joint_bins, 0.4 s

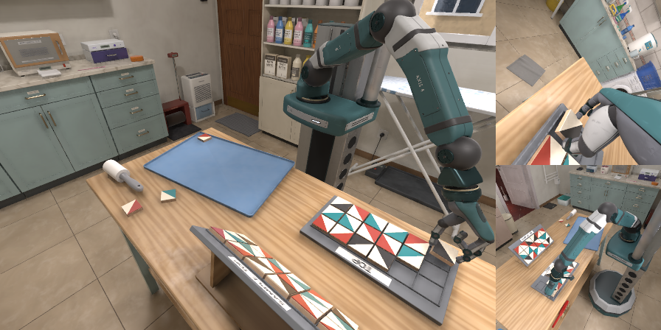R joints -72 51 85 14 -30, 261 619 53, 27 -13 -95, -10 98 -16, 27, tips 15 18 124, 16 76 126, 6 45 63. Torso joints 630. Base. Camera 853 616 554, -48 -66 -58, -80 60 -1

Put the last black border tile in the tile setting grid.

129 132 125 126 129 33 127 126 128 128 130 128 128 128 128 128 128 128 128
